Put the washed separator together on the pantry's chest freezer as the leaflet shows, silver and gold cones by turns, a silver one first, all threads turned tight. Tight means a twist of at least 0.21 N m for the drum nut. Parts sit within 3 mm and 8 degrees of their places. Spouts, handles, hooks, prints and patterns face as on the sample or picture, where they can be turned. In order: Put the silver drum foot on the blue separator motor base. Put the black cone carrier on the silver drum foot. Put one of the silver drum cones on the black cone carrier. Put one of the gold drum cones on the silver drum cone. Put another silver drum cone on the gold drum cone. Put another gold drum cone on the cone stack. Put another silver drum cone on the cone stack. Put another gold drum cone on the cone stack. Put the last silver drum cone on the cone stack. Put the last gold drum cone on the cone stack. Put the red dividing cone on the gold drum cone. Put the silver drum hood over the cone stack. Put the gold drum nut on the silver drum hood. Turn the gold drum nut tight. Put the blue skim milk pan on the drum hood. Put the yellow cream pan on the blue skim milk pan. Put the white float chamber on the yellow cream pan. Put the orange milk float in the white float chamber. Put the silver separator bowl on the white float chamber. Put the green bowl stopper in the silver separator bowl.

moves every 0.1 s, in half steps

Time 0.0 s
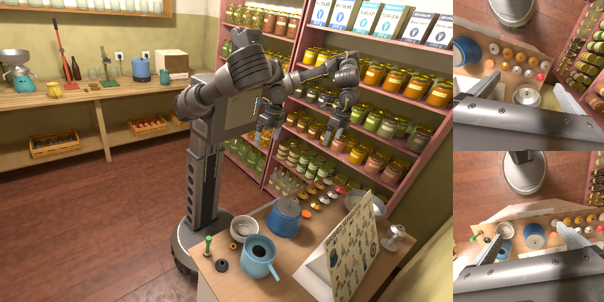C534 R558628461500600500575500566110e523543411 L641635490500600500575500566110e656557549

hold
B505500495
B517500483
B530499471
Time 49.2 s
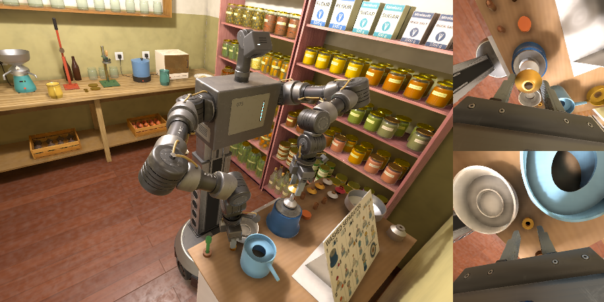C534 R529700390510599502520500402035e474600368 L588658426500600501508501400053e630568465

L497504494
hold
hold
hold
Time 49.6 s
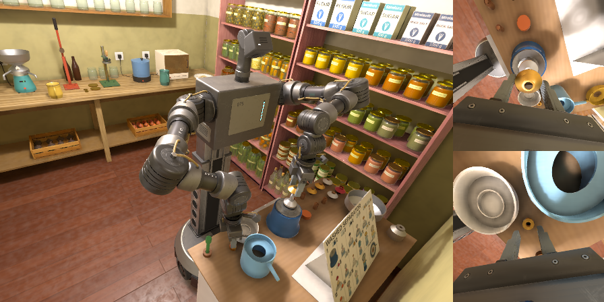C534 R529700390510599502520500402035e474600368 L588659425500600500508500400053e630569465

L500506500
L500514500
L501528501
L501540501
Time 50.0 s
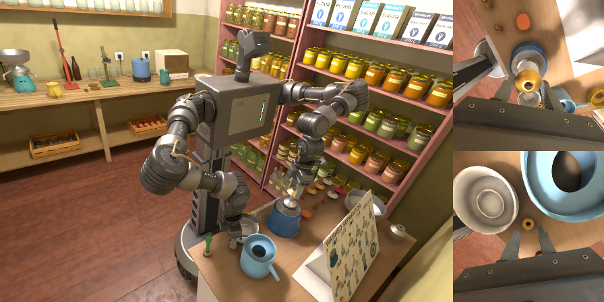C534 R529700390510599502520500402035e474600368 L588663425500600500508500400053e630571464

L500554500
L499558499
L500552500
L500538500
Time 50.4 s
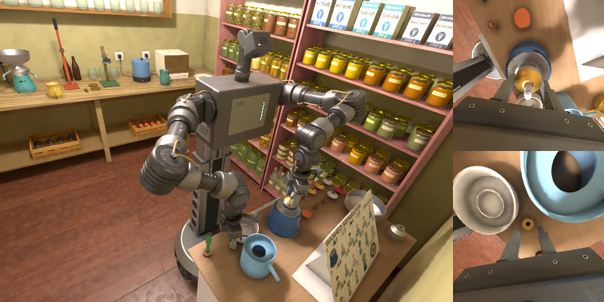C534 R529700390510599502520500402035e474600368 L588674425500600500508500400053e630579461

L500520503
hold
hold
hold
L500500500500500500510
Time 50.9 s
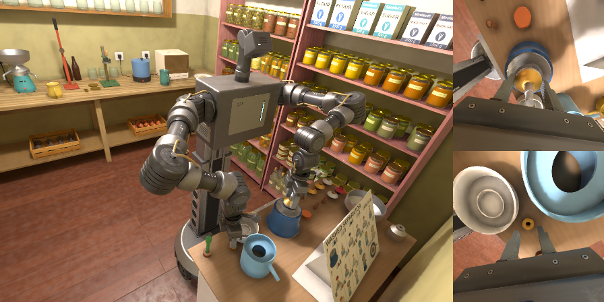C534 R529700390510599502520500402035e474600368 L588676425500600500508500400053e630581461

L501500499500500500507
hold
hold
L499496501
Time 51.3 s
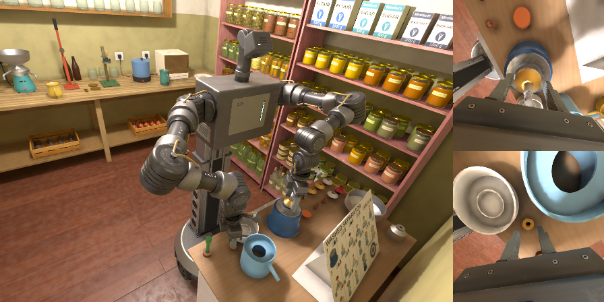C534 R529700390510599502520500402035e474600368 L588676425500600500508500400063e630581461

L499476501
L503454503
L523444517e520452528
L547448533
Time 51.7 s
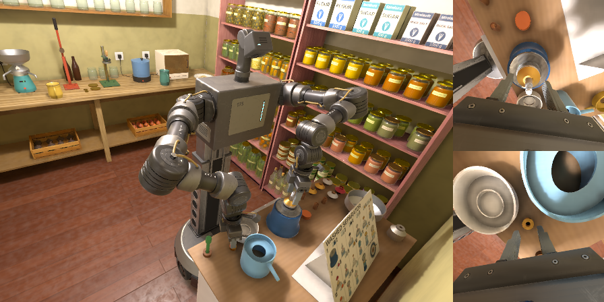C534 R529700390510599502520500402035e474600368 L589668426500600500508500400060e632575464

L574470549
L592494560
L599514564
L597524566e577510576
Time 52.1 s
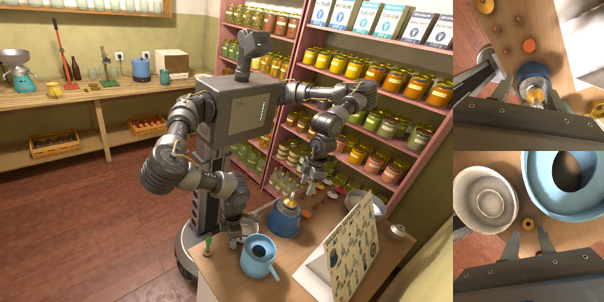C534 R529700390510599502520500402035e474600368 L607665437500600500508500400060e647572477

L595530565
L593534564
L592538563
L592544563
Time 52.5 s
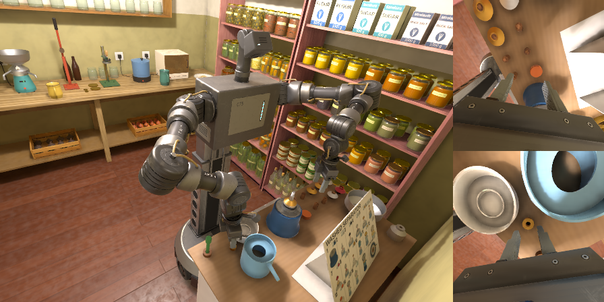C534 R529700390510599502520500402035e474600368 L626672451500600500508500400060e661577494

L590546561e548530580
L589550560e542530578
L588552558e536534575
L585556558e532538574
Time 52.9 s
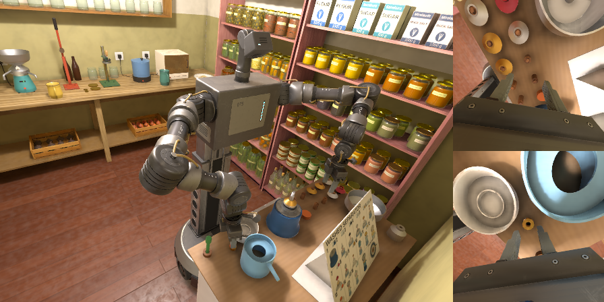C534 R529700390510599502520500402035e474600368 L645683463500600500508500400060e670584510

L582556555e526538571
L575556550e521548565
L556546538e517544555
L537534526e510534534
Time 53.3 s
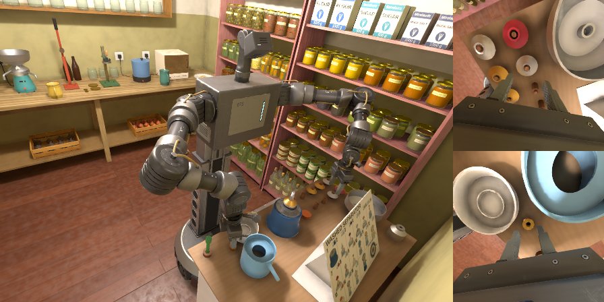C534 R530700391510599502520500402035e474600368 L660694473500600500508500400060e675593524

L519518512
hold
hold
hold
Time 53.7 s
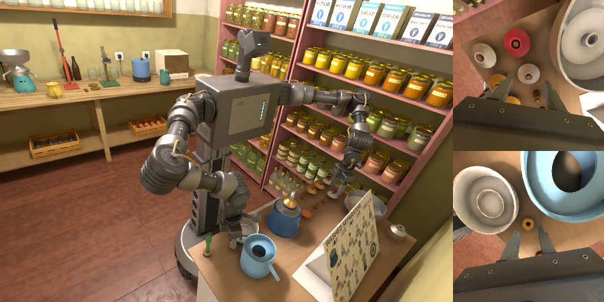C534 R529700390510599502520500402035e474600368 L663696475500600500508500400060e676596526

hold
L500520500
L501540499
L501546499
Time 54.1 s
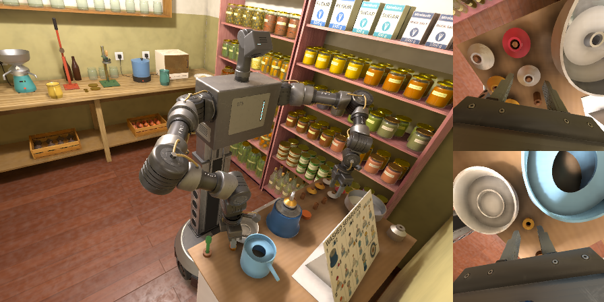C534 R529700391510599502520500402035e474600368 L663700475500600500508500400060e675598525

L500538500
L499522499
hold
L500500500
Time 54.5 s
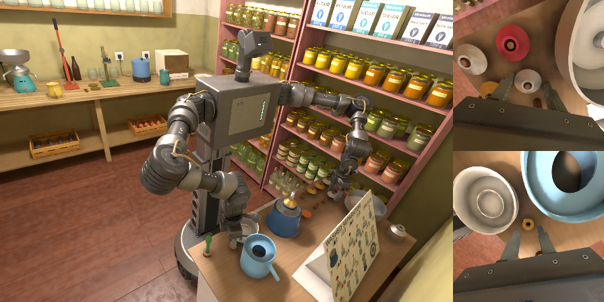C534 R529700390510599502520500402035e474600368 L663706475500600500508500400060e675602523

L499500501500500500497
hold
L500500500500500500496
hold
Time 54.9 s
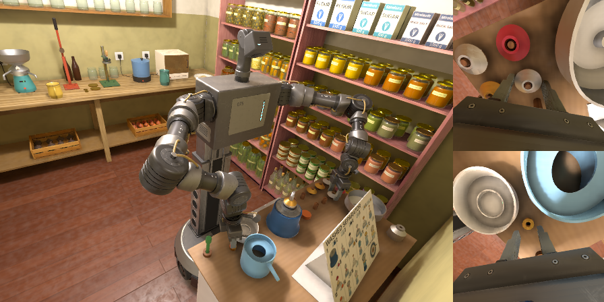C534 R529700390510599502520500402035e474600368 L663706475500600500508500400056e675602523

L500498500500500500497
hold
L500500500500500500497
hold
L500496500
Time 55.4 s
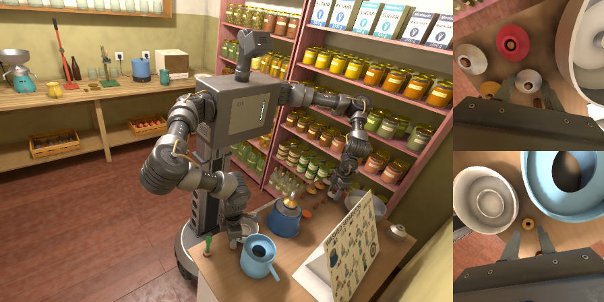C534 R529700390510599502520500402035e474600368 L663706475500600500508500400053e675602523

L499474501500500500496
L496450498500500500508
L481430488
L463422477e494448481
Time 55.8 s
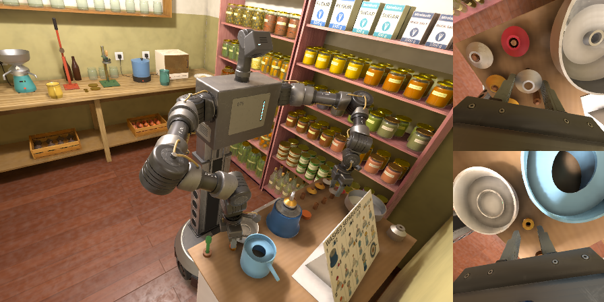C534 R530700391510599502520500402035e474600368 L661697474500600500508500400053e675597524

L446422465
L436428456
L429434451
L426438451
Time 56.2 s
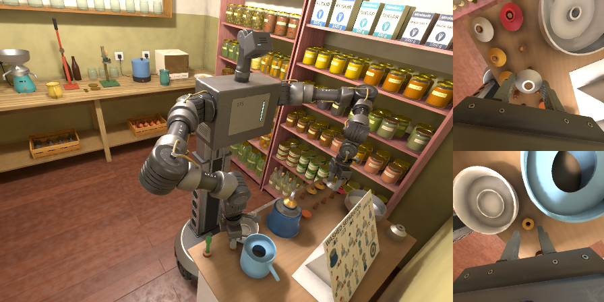C534 R529700390510599502520500402035e474600368 L649682465500600500508500400053e672587515

L423442451
L422444449e465456432
L419448447e455442427
L418450445e447436427
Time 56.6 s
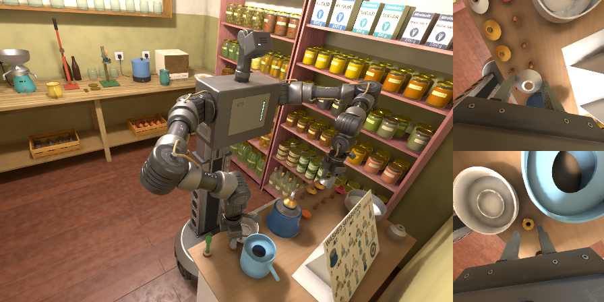C534 R530700390510599502520500402035e474600368 L633670455500600500508500400053e665577501

L418454445e444448429
L416458444e442464431
L414462443e441474432
L414468443e437476433
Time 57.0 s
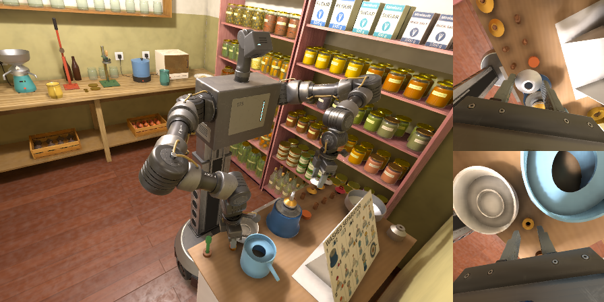C534 R529700390510599502520500402035e474600368 L615661443500600500508500400053e653569486

L412474442
L411480440
L416492444
L423502448
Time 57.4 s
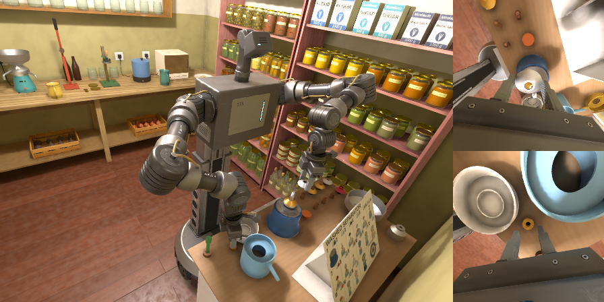C534 R529700390510599502520500402035e474600368 L597657431500600501508501400053e638566472

L440508460
L459510475
L481508488
hold
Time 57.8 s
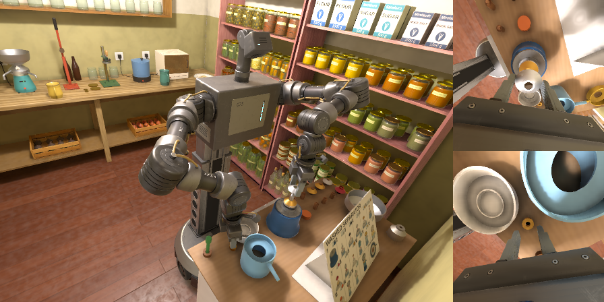C534 R529700390510599502520500402035e474600368 L588659425500600500508500400053e630568465

hold
hold
hold
L500506500
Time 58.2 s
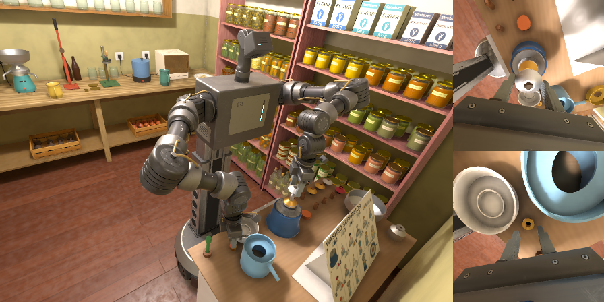C534 R529700390510599502520500402035e474600368 L588659425500600500508500400053e630568465

L500514500
L501526501
L501538501
L499550501e501530489
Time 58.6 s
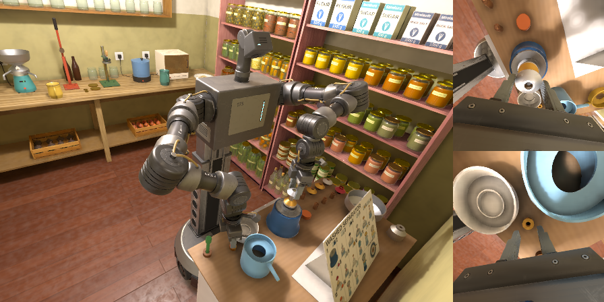C534 R529700390510599502520500402035e474600368 L588664425500600500508500400053e630572464

L500556500e499534487
L500550500e498532489
L500536500
L500518500
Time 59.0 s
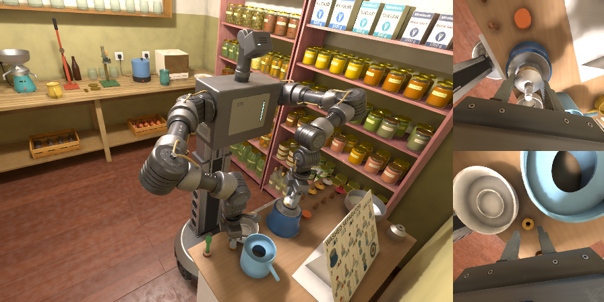C534 R529700390510599502520500402035e474600368 L588674425500600500508500400053e630578461

hold
hold
hold
hold
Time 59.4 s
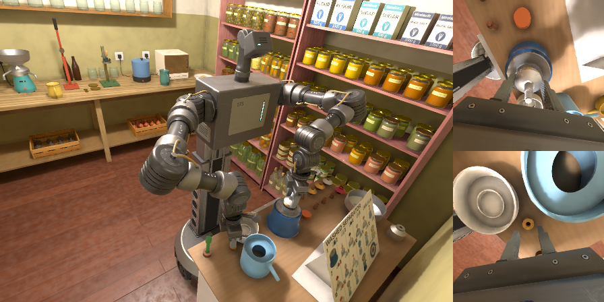C534 R529700390510599502520500402035e474600368 L588675425500600500508500400053e630579461

L500500500500500500510
L500500500500500500507
hold
hold
L500496503
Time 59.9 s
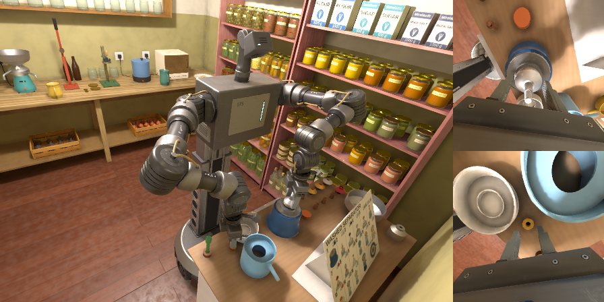C534 R529700390510599502520500402035e474600368 L588675425500600500508500400060e630579461

L500476503
L501452501
L507428507
L517422519
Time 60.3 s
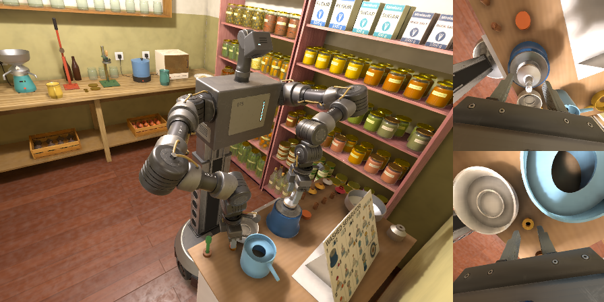C534 R529700390510599502520500402035e474600368 L588666426500600500508500400060e631573464

L533444540
L552478558
L563516570e567502553
L566540573e570518553
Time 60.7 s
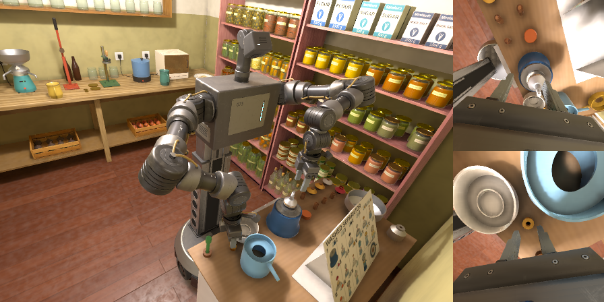C534 R529700390510599502520500402035e474600368 L598660436500600500508500400060e641568473

L564554574e567532550
L560560569e564540550
L559562568
L559564568
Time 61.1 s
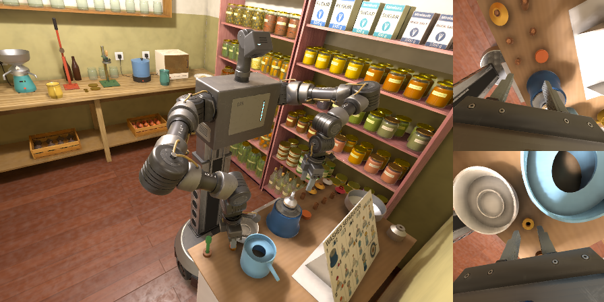C534 R529700390510599502520500402035e474600368 L611672451500600500508500400060e654576484

L559564568
L559566568
L560562567
L560560569e544544576
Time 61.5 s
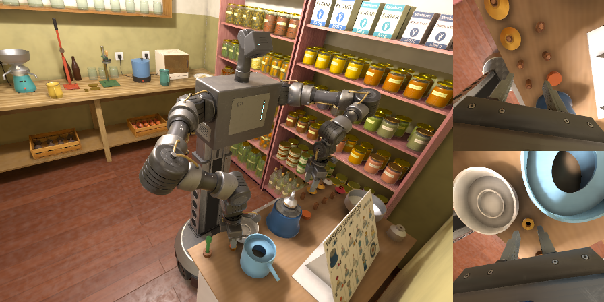C534 R529700390510599502520500402035e474600368 L623686465500600500508500400060e665587497

Re503496497 L559554568e541540581
L556546565e536536581
L546532550e526524568
L532518536e515510546
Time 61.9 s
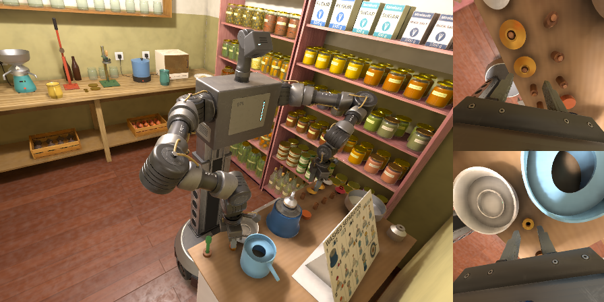C534 R530700391510599502520500402035e474600368 L634695478500600500508500400060e673595513

L516506518
L504500504
hold
hold
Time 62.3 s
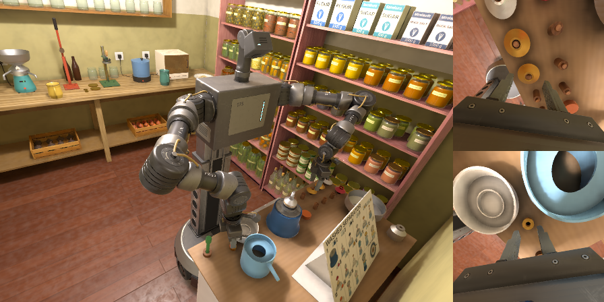C534 R529700390510599502520500402035e474600368 L636696480500600500508500400060e674595516

hold
L500522500
L500542500
L500548500
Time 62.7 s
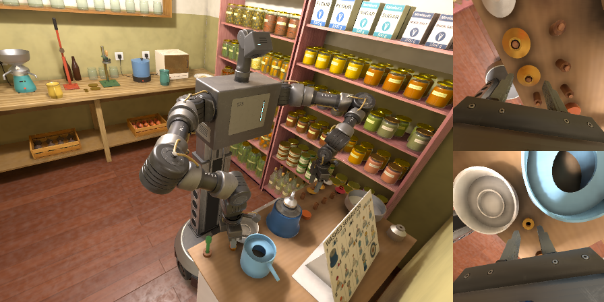C534 R529700391510599502520500402035e474600368 L636700480500600500508500400060e673598515

L500538500
L499522501
hold
hold
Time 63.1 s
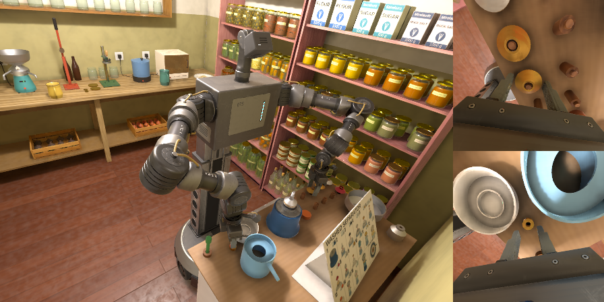C534 R529700390510599502520500402035e474600368 L636706480500600500508500400060e673602515

L499500499500500500497
L500500500500500500496
L500500500
L500500500500500500497
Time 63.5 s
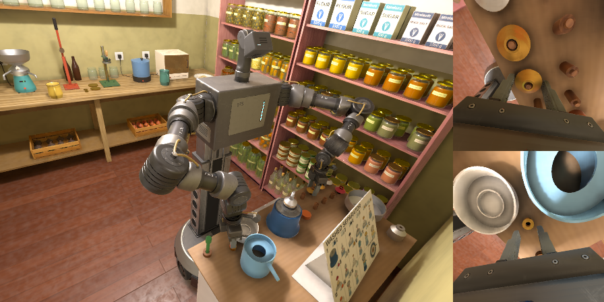C534 R529700390510599502520500402035e474600368 L636706480500600500508500400056e673602515

hold
L500500500500500500497
hold
hold
L500496500500500500496
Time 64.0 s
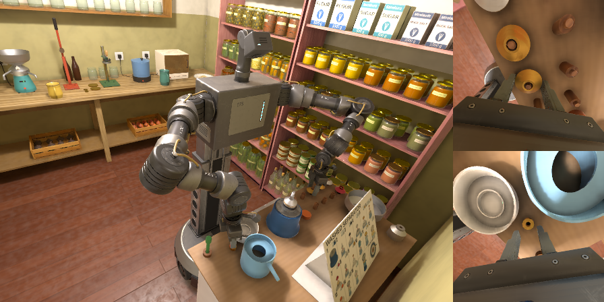C534 R529700390510599502520500402035e474600368 L636706480500600500508500400053e673602515

L500474500500500500508
L497448497
L485424484e495442488
L469412469500500500500e485430465
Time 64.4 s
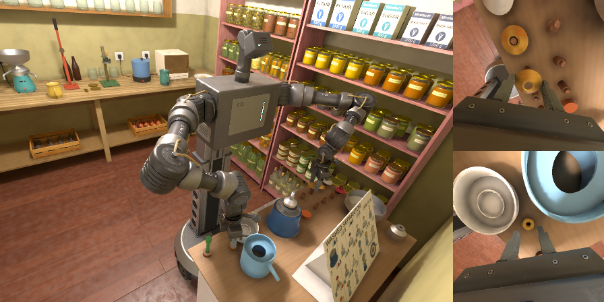C534 R530700391510599502520500402035e474600368 L635694478500600500508500400053e673596515

L454410450e474426442
L446416438e465430432
L442424433e460438429
L438426432e451440428
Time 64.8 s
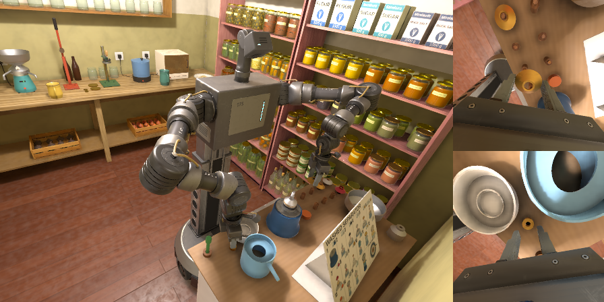C534 R529700390510599502520500402035e474600368 L623677465500600500508500400053e666581501

L435430429e445442428
L433436426e444448432
L431442424e437454433
L432448422
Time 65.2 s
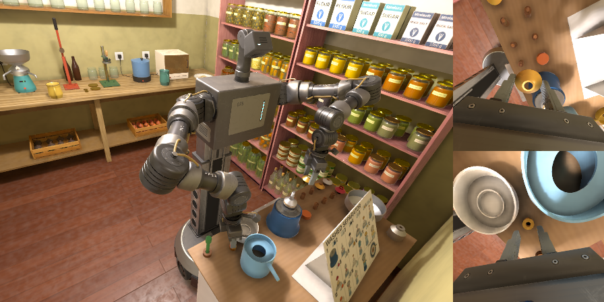C534 R529700390510599502520500402035e474600368 L610664450500600500508500400053e654570487

L429454419
L426464419
L426478419
L432492422
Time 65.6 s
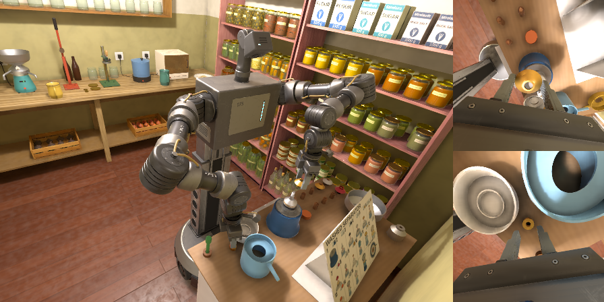C534 R529700390510599502520500402035e474600368 L594657433500600500508500400053e639566473

L446504438
L465510459e458506468
L484510482
L496504496
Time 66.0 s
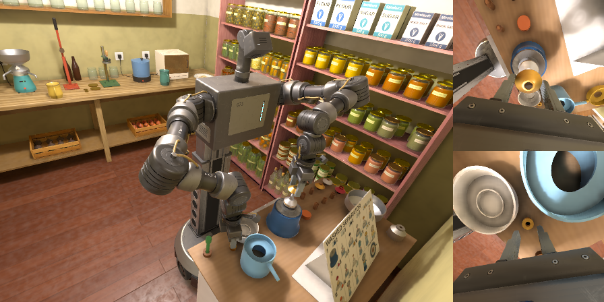C534 R529700390510599502520500402035e474600368 L588659425500600500508500400053e629567465

hold
hold
hold
L499506499
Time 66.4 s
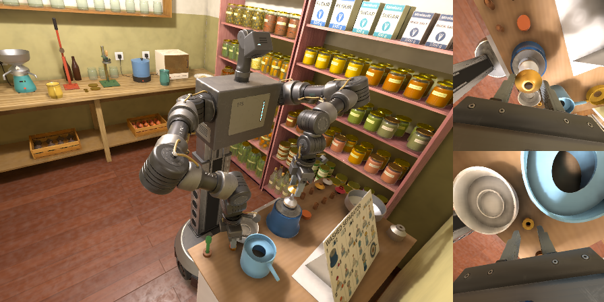C534 R529700390510599502520500402035e474600368 L588659425500600500508500400053e629567465

L500512500
L500524500
L500536500
L500550500
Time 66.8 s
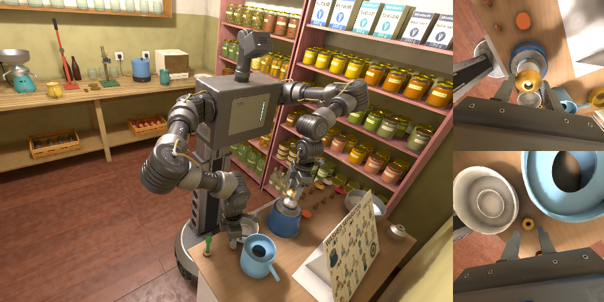C534 R529700390510599502520500402035e474600368 L588665425500600500508500400053e629571464

L500556500
L500548500
L501534501
L501516501
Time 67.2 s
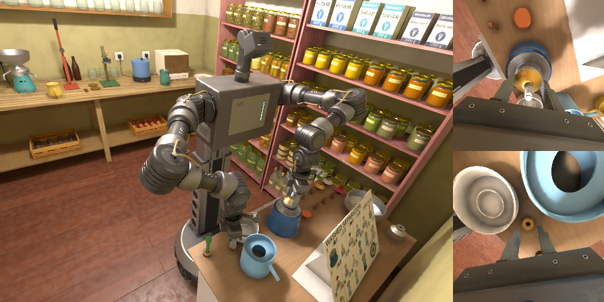C534 R529700390510599502520500402035e474600368 L588674425500600500508500400053e630578462

hold
hold
L500500500
L500500500500500500510
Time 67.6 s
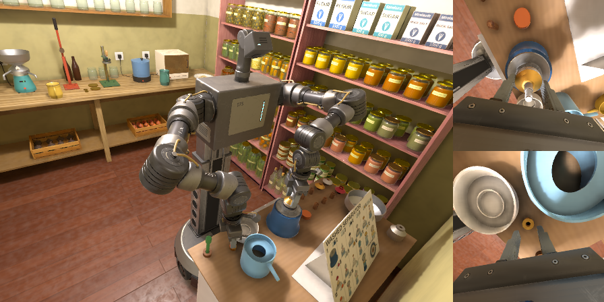C534 R529700390510599502520500402035e474600368 L588674425500600500508500400053e630578461

L500500500500500500507
hold
hold
L500494500
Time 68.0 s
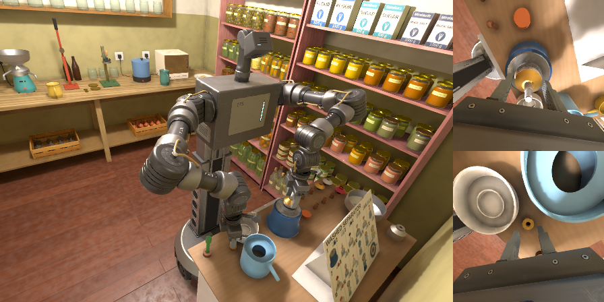C534 R529700390510599502520500402035e474600368 L588674425500600500508500400060e630578461

L500472500
L504446504
L513426515e513440529
L528424531
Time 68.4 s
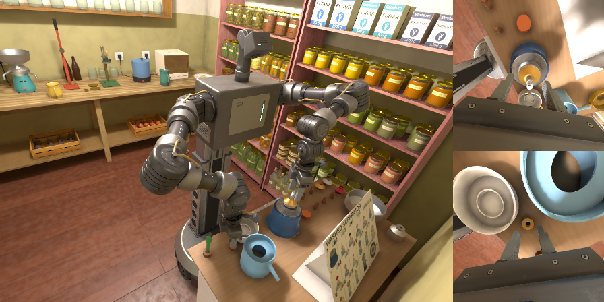C534 R529700390510599502520500402035e474600368 L590662427500600500508500400060e631571465

L551448553
L572482570
L583512579
L583530579
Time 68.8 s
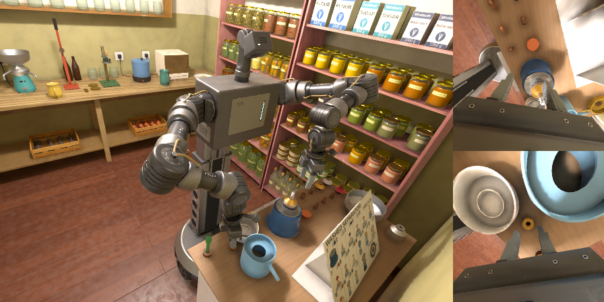C534 R529700390510599502520500402035e474600368 L604660441500600499508499400060e644567477

L578540577e572522570
L576544577e567528571
L574546576e564532574
L576550574e561540577
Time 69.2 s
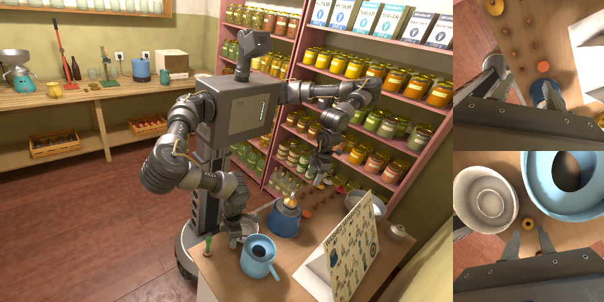C534 R529700390510599502520500402035e474600368 L620669457500600500508500400060e659573493

L576552574e555538582
L576552574
L576552574
L573552574
